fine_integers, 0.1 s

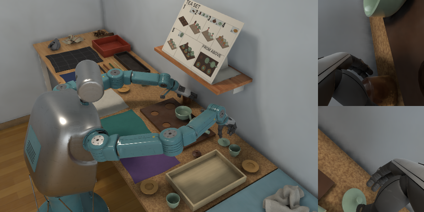R 788 -365 63, 0 0 -100, 100 -2 0, 41, tips 15 19 124, 21 75 125, 4 75 125. L 849 36 38, 53 32 -79, -57 82 -5, 79, tips 15 0 125, 21 -93 126, 4 -94 125. Base. Camera -155 -1162 1098, 45 67 -59, 84 -55 1
78790,-36485,6308,22467,21928,-28,4079,1526,1927,12399,2060,7514,12536,412,7498,12521,84943,3582,3770,-7671,23641,2038,7881,1507,29,12476,2101,-9331,12563,409,-9373,12525,0,0,0

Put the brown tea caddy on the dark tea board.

78785,-36486,6307,22468,21929,-26,4093,1544,1914,12398,2065,7584,12533,415,7534,12517,85083,3611,3671,-7672,23634,2033,7942,1502,112,12459,2104,-9347,12562,431,-9409,12525,14,-6,-1
